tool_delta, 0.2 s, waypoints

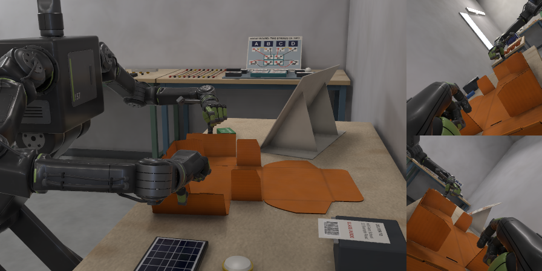R -35 352 909, 23 79 58, 27 -62 74, 29, tips 16 17 107, 16 77 108, 7 44 74, -10 40 66, -21 39 59. L 22 353 1392, 9 79 -61, -10 62 78, 28, tips 16 -16 107, 16 -76 108, 7 -43 74, -9 -40 66, -21 -39 60. Base. Camera 434, -1 25 97, 100 2 0

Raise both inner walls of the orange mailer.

R497485499509500500501t501498500i500500500m500500500r500500500l501501500 L497515500491500500501t501502500i500500500m500500500r500500500l500500500 B500500500
